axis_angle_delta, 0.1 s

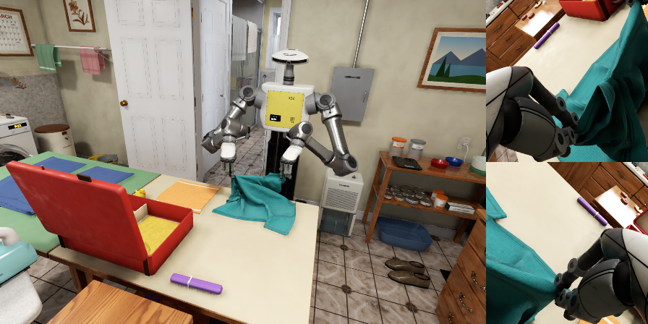R 646 -143 964, -1 0 -100, 97 25 -1, 0, tips 19 52 132, 30 61 138, 5 40 127, -11 46 60. L 560 103 967, 0 0 -100, -96 27 0, 0, tips 19 -54 131, 29 -60 137, 5 -42 130, -11 -51 131. Base. Camera 1653 225 1497, -88 -27 -40, -31 95 4

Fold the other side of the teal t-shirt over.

right position: 0.1 0.1 0.9; rotation: 0.33 -0.94 0.03 0.7; thumb: 0.3 2.7 -1.6; index: -1.1 -2.6 -1.1; middle: 0.0 -0.1 -0.1; ring: 0.0 0.0 0.0
left position: -0.1 0.1 0.0; rotation: 0.92 -0.15 -0.37 0.1; gripper: 0.0; thumb: 0.2 -2.4 -1.4; index: -1.0 2.8 -1.2; middle: 0.0 0.1 -0.1; ring: 0.0 -0.1 0.0
base: 0.0 0.0 0.0
